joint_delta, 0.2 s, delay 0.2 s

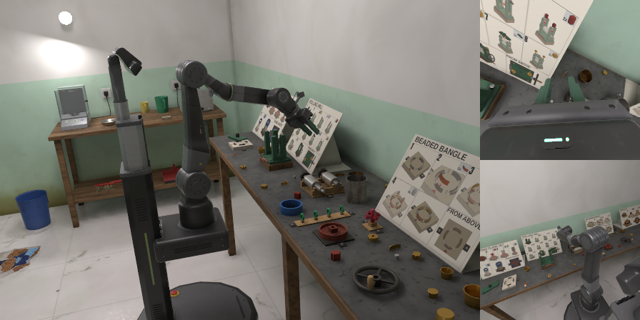R joints -12 13 92 -9 34 -15, 596 30 205, 66 5 -75, 42 -85 31, 33. Torso joints 314. Base. Camera -61 -1618 688, 19 93 -32, 97 -22 -8

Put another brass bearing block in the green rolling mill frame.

R596607378549578284500 B500500500
